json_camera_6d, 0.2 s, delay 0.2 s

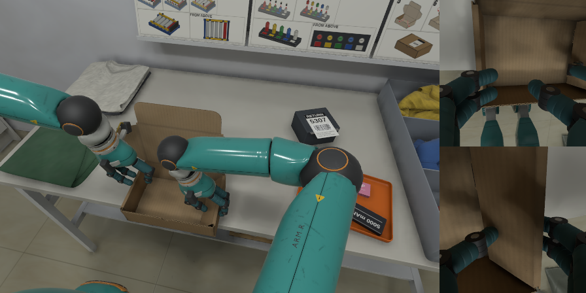R -21 168 684, 31 66 68, 93 -7 -36, 35, tips 0 -25 144, 12 27 146, -12 27 146. L -206 81 637, 19 58 79, 96 5 -27, 33, tips 0 26 145, 12 -24 146, -12 -25 146. Base. Camera 1477, -1 -65 -76
{"right": {"position": [-0.021, 0.168, 0.684], "rotation": [0.193, -0.745, 0.638, 0.930, -0.069, -0.362], "gripper": 0.035, "thumb": [0.000, -0.025, 0.144], "index": [0.012, 0.027, 0.146], "middle": [-0.012, 0.027, 0.146]}, "left": {"position": [-0.206, 0.081, 0.637], "rotation": [0.196, -0.813, 0.549, 0.961, 0.048, -0.271], "gripper": 0.033, "thumb": [0.000, 0.026, 0.145], "index": [0.012, -0.024, 0.146], "middle": [-0.012, -0.025, 0.146]}, "base": [0.000, 0.000, 0.000]}

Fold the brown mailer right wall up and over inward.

{"right": {"position": [-0.017, 0.169, 0.684], "rotation": [0.193, -0.745, 0.639, 0.917, -0.096, -0.388], "gripper": 0.017, "thumb": [0.000, -0.021, 0.144], "index": [0.012, 0.023, 0.146], "middle": [-0.012, 0.021, 0.146]}, "left": {"position": [-0.232, 0.081, 0.639], "rotation": [0.198, -0.745, 0.637, 0.980, 0.126, -0.157], "gripper": 0.017, "thumb": [0.000, 0.014, 0.142], "index": [0.012, -0.016, 0.144], "middle": [-0.012, -0.016, 0.144]}, "base": [0.000, 0.000, 0.000]}
